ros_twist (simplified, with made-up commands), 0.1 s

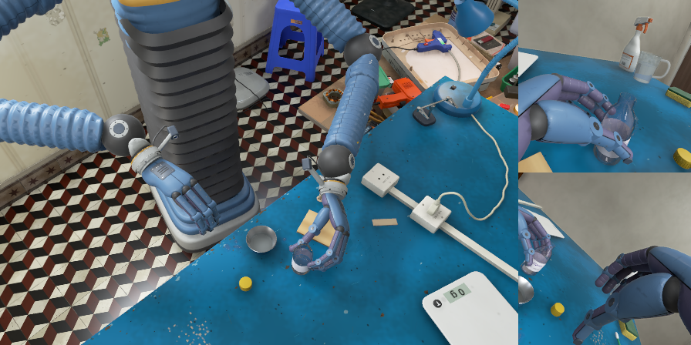R 748 -220 146, 49 19 -85, 81 27 52, 61, tips 15 4 144, 23 79 142, 6 79 142, -10 80 137. L 879 -40 49, 22 -86 -47, -97 -16 -16, 48, tips 15 -13 145, 25 -77 143, 6 -75 144, -10 -68 137. Camera 1230 -343 916, -54 29 -79, 47 88 0

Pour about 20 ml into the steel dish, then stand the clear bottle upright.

right_twist: {linear: {x: 0.000, y: 0.000, z: 0.000}, angular: {x: 0.00, y: 0.00, z: 0.00}}
right_gripper: {position: 0.061}
right_thumb: {thumb_x: 0.000, thumb_y: 0.000, thumb_z: 0.000}
right_index: {index_x: 0.000, index_y: 0.000, index_z: 0.000}
right_middle: {middle_x: 0.000, middle_y: 0.000, middle_z: 0.000}
right_ring: {ring_x: 0.000, ring_y: 0.000, ring_z: 0.000}
left_twist: {linear: {x: -0.014, y: 0.057, z: 0.029}, angular: {x: 0.00, y: 0.00, z: 0.00}}
left_gripper: {position: 0.067}
left_thumb: {thumb_x: 0.001, thumb_y: 0.037, thumb_z: -0.006}
left_index: {index_x: -0.001, index_y: -0.025, index_z: -0.001}
left_middle: {middle_x: 0.000, middle_y: -0.024, middle_z: -0.001}
left_ring: {ring_x: 0.000, ring_y: -0.045, ring_z: 0.000}
